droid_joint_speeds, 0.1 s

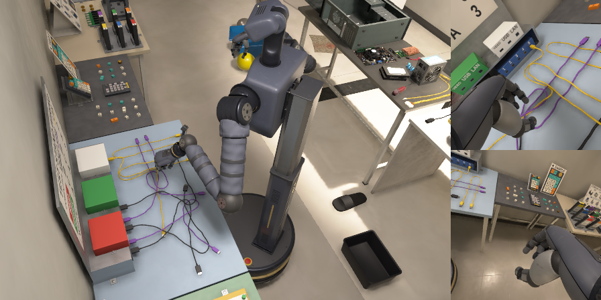R joints -16 50 40 121 84 -90 -12, 367 -398 295, -9 18 -98, 90 43 0, 16, tips 15 25 125, 15 69 126, 7 43 74, -10 40 66, -22 39 60. L joints -24 33 -10 133 -7 -75 63, 359 289 100, 7 -6 -100, -85 -52 -3, 16, tips 15 -25 124, 15 -69 126, 7 -43 74, -10 -40 66, -21 -39 60. Torso joints 822. Base. Camera -358 1142 1423, 30 -60 -74, -87 -49 5

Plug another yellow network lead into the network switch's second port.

[0.00, 0.00, 0.00, 0.00, 0.00, 0.00, 0.00, 0.84, 0.000, 0.000, 0.000, 0.000, 0.000, 0.000, 0.000, 0.000, 0.000, 0.000, 0.000, 0.000, 0.000, 0.000, 0.000, 0.13, 0.44, -0.36, -0.02, 0.52, 0.56, -0.65, 0.84, 0.000, 0.000, 0.000, 0.000, 0.000, 0.000, 0.000, 0.000, 0.000, 0.000, 0.000, 0.000, 0.000, 0.000, 0.000, 0.001, 0.000, 0.000, 0.00]
